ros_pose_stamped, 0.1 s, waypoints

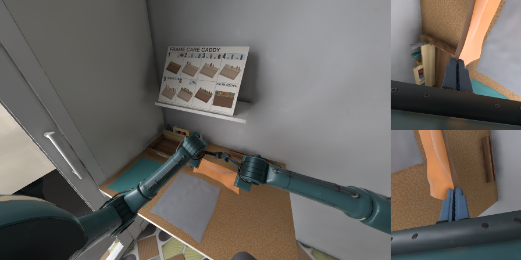R 508 -43 178, 59 4 -81, 80 -17 57, 2. L 547 146 182, 59 6 -80, -80 18 -57, 2. Base. Head 18 33. Camera 114 28 628, 80 26 -55, 31 -95 0
right_pose: {position: {x: 0.5077, y: -0.0430, z: 0.1781}, orientation: {x: 0.722, y: 0.619, z: 0.248, w: 0.183}}
right_gripper: {position: 0.0023}
left_pose: {position: {x: 0.5470, y: 0.1457, z: 0.1821}, orientation: {x: -0.617, y: 0.722, z: -0.177, w: 0.258}}
left_gripper: {position: 0.0022}
base: {forward: 0.0000, left: 0.0000, turn_left: 0.000}
head: {pan: 0.314, tilt: 0.577}

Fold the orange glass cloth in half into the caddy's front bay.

right_pose: {position: {x: 0.5083, y: -0.0430, z: 0.1787}, orientation: {x: 0.722, y: 0.619, z: 0.248, w: 0.184}}
right_gripper: {position: 0.0000}
left_pose: {position: {x: 0.5470, y: 0.1452, z: 0.1820}, orientation: {x: -0.620, y: 0.722, z: -0.174, w: 0.254}}
left_gripper: {position: 0.0008}
base: {forward: 0.0106, left: 0.0079, turn_left: 0.018}
head: {pan: 0.305, tilt: 0.584}
